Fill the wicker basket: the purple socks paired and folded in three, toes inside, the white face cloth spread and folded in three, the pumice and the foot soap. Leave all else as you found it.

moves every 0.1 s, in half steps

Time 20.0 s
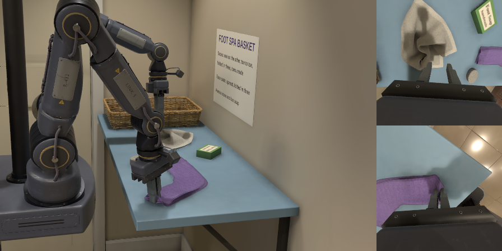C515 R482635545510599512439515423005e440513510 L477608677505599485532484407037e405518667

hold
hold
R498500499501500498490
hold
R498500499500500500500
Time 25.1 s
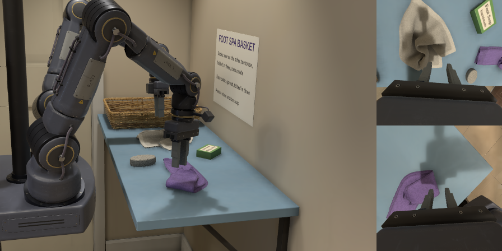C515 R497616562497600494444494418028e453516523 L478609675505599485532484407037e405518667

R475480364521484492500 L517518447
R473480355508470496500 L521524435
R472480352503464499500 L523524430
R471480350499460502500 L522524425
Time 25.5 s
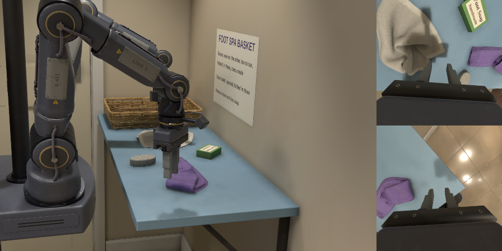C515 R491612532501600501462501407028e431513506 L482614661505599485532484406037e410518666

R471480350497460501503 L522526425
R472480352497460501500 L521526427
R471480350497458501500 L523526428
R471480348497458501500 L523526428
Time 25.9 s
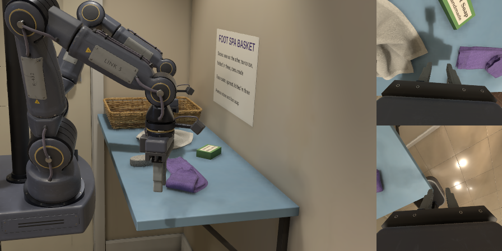C515 R486608502500600501490501400031e418512504 L487619646505599485532484407037e417520664

R471480350497460501500 L523526428
R471478348498460499500 L522526425
R472480352497460501500 L521524427
R475482370497464501500 L518520438
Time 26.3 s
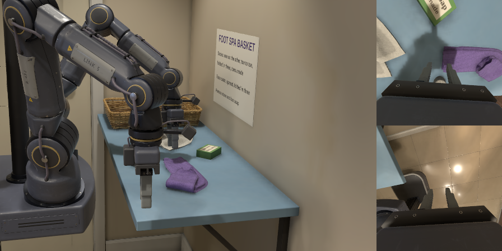C515 R480605472500600501517501402031e417512505 L492625631505599485532484406037e426522659

R481486397497472501500 L515516452
R487490441498484499500 L509510473
R495494477
R499498497498498499500 L497498501
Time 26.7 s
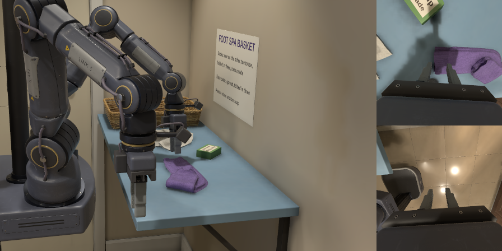C515 R478603461501600500527500404031e422512505 L494627626505599485532484407037e431523656

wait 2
R497498501
hold
L497498503
hold
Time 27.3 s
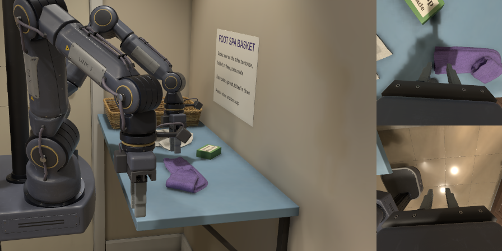C515 R478603461500600500527500404031e422512505 L494626626505599485532484407037e430523656

hold
hold
L502520501
L502540501
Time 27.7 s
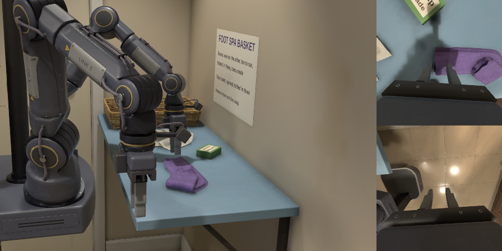C515 R478603461500600500527500404031e422512505 L494629626505599485532484406037e431523656

L501546503
L499536502500500500491
L499520497
L500506494500500500481
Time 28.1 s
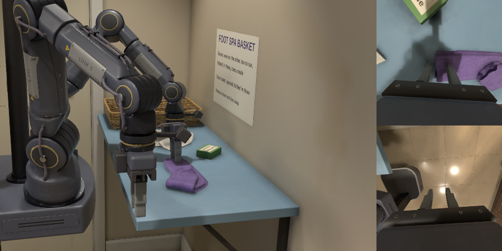C515 R478603461500600500528500404031e422512505 L494635627505599486532485406031e435526656

L501504490
L502502486498500499486
L502502486
L501502492500500500495
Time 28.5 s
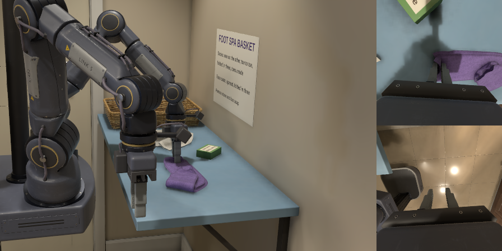C515 R478603461500600500527500404031e422512505 L495635624505599485532484407005e436526655

L501500490500500500495
L501500492
L500502494
hold
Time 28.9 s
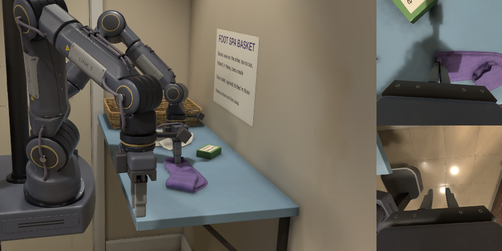C515 R478603461500600500527500404031e422512505 L496635623505599485532484407004e437527654

L498500499500500500490
hold
hold
hold
L504484482513506500500
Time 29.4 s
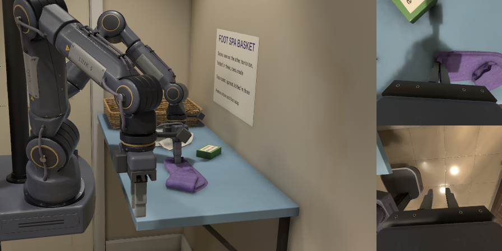C515 R478603461500600500527500404031e422512505 L496635623505599486532485406004e437527654

L510464461525510500500e509488446
L516448444535514501500
L517442442537514502500
L519442441539516502500
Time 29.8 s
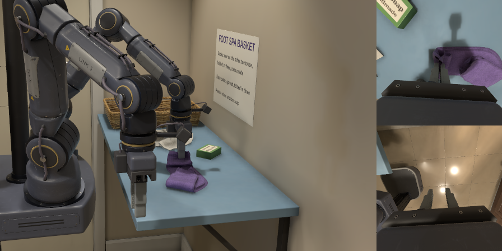C515 R478603461500600500527500404031e422512505 L499625612504600509522508403004e439524641

L520440439542516501500
L517448434544516502500
L512458430544516502500
L505478426543518503500
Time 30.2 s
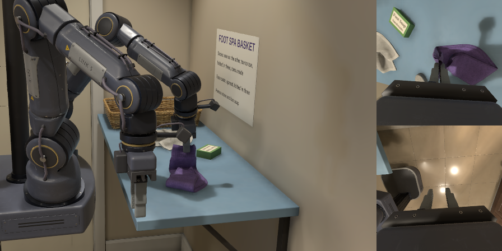C515 R478603461500600500527500404031e422512505 L503615598505593538511537408003e443526620

L500496429539518504500
L494514429536516505500
L491526432534514507500
L488532433532514506500
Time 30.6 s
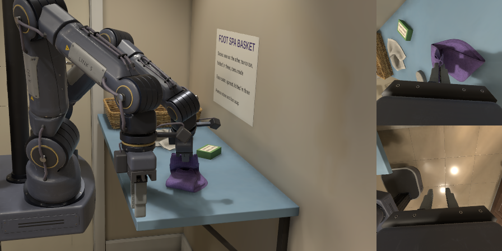C515 R478603461500600500527500404031e421512505 L502618583506580559499559420004e446537599

L489530436530514505500
L491528444524512504500
L493528456518508504521
L494530467510506501500
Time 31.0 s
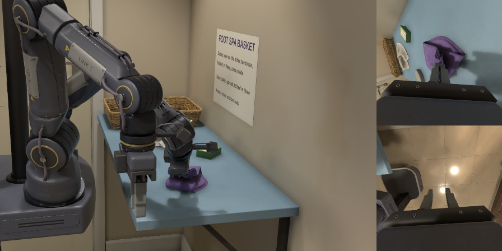C515 R478603461500600500527500404031e421512505 L501625572508570571492571430004e447550584

L495530475
L496518486
hold
hold
hold
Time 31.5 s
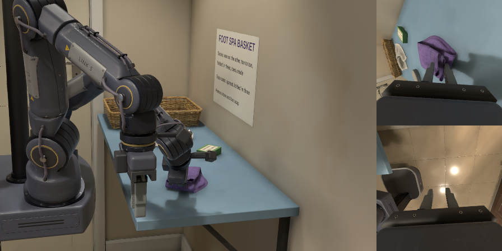C515 R478603461500600500527500404031e421512505 L500628569509570571491572431025e447554580

hold
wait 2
L495484488500500500503
L495468477497500501509
L495452477487502502500
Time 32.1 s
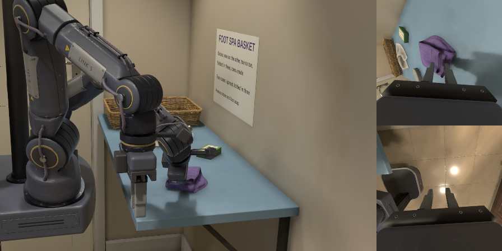C515 R478603461500600500527500404031e421512505 L500624566509571570491571430025e447554579

L499450491473502504526
L499466508456504507500
L501486521444506509520
L502496528436508511500
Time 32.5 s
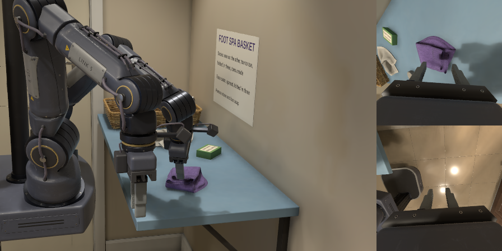C515 R478603461500600500527500404031e421512505 L500618568507590544485545412066e446541593

L503498524438506509500
L499496515460504506500
hold
hold
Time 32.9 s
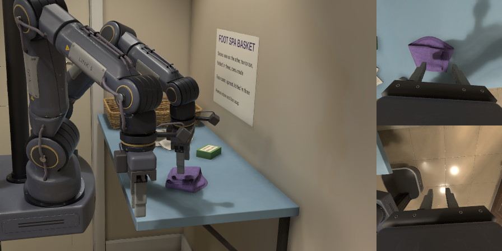C515 R478603461500600500527500404031e422512505 L501618570504598522481522404066e447533610

L498500499500500500500
L499504502
L498524499
L495546496
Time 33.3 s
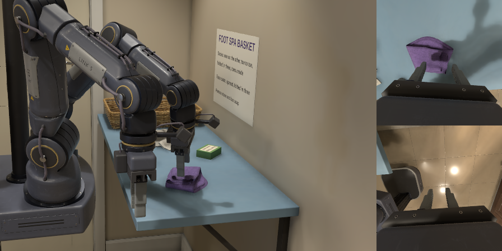C515 R478603461500600500527500404031e422512505 L501621570504598522481522404066e448533610

L495554496e519522494
L496552499
L497544501
L497542503500500500483
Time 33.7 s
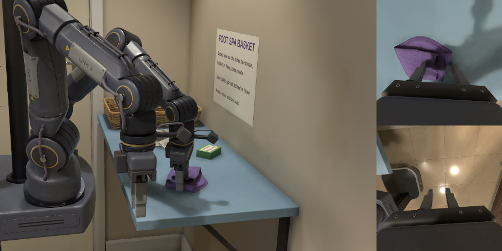C515 R478603461500600500527500404031e422512505 L500632569504598522481522404066e451538608

L499526508
L501508515500500500467
L501506521
L503502522500500500463
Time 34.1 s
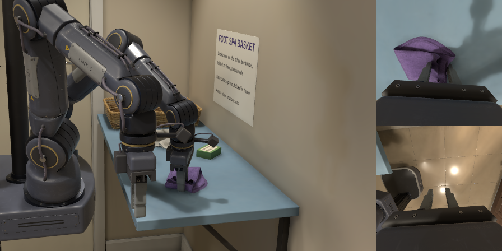C515 R478603461500600500527500404031e422512505 L501634572504598522481522404032e452538609

L502500520
L501502517500500500490
L500504519500500500491
L500504519500500500492
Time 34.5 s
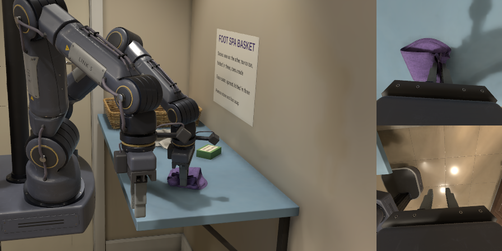C515 R478603461500600500527500404031e422512505 L502633575505598521481522404011e452537611

L498504514500500500495
L498504508500500500495
L498504506500500500495
L496504505499500502495
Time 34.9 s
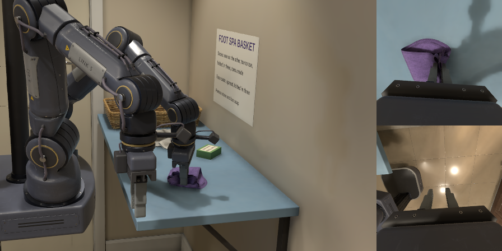C515 R478603461500600500527500404031e422512505 L502633576505598521482522404009e452537612

hold
L497504503
hold
hold
L499480510
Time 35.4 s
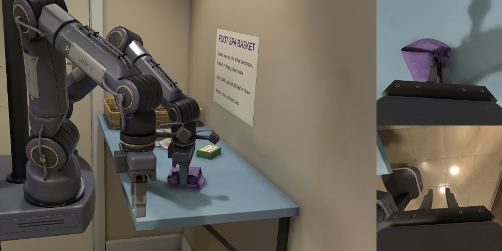C515 R478603461500600500527500404031e422512505 L502633576504598521482522404009e452537612

L501454517
L501432521
L501424521
L502418526
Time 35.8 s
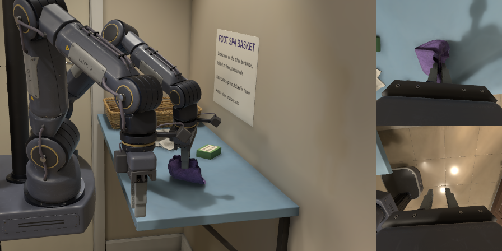C515 R478603461500600500528500404031e421512505 L502620580504598521481521404009e448532617

L504416533
L505408542
L507406551502502501500
L507408563503506499500
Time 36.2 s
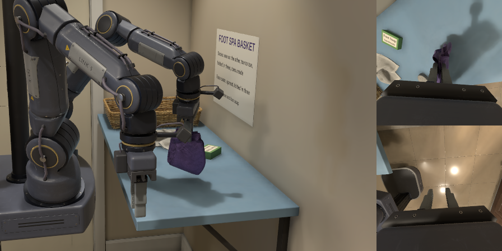C515 R478603461500600500527500404031e422512505 L504601589504598521481522404009e442526623

L504422577504512499500
L499438601504522499500
L493458618506530500500
L492476630509538499500
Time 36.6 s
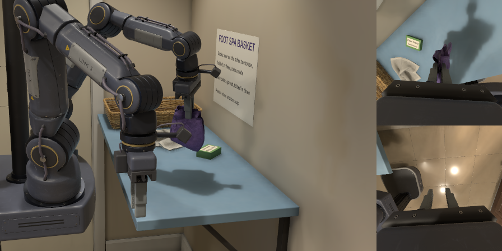C515 R478603461500600500527500404031e422512505 L504590610509597523465525410009e434520635

L490488627509540499500
L489494631509542499500
L490494634509542499500
L489494631509544499500
